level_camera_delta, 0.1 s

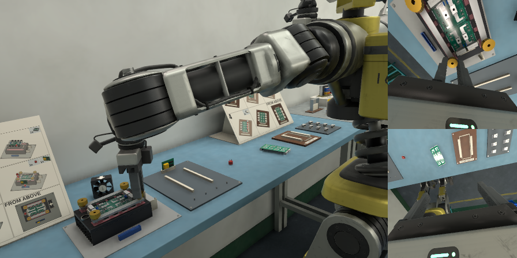R 393 66 1056, 0 100 0, 75 0 66, 110. L -166 346 654, 1 100 0, 3 0 100, 23. Base. Camera 428, -2 28 96, 100 7 0

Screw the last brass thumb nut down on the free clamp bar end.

R499500500 L499501500500559500488 B500500500
